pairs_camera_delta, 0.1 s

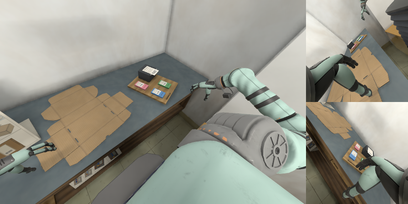R 263 -39 591, -9 61 78, -79 -53 32, 72, tips 13 -3 105, 18 81 106, 3 82 105. L -418 214 388, 6 45 89, -53 77 -36, 72, tips 13 3 105, 18 -81 106, 3 -82 105. Base. Camera 591, 6 -62 -79

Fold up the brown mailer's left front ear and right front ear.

R: position x=-47 y=-1 z=+0 rotation rx=+0.5 ry=-7.0 rz=-6.5 grip=-19 thumb thumb_x=+0 thumb_y=+11 thumb_z=+0 index index_x=+0 index_y=-11 index_z=+0 middle middle_x=+0 middle_y=-12 middle_z=+0 | L: position x=+0 y=+4 z=+7 grip=-19 thumb thumb_x=+0 thumb_y=-11 thumb_z=+0 index index_x=+0 index_y=+11 index_z=+0 middle middle_x=+0 middle_y=+12 middle_z=+0 | base forward=+0 left=+0 turn_left=+0.0
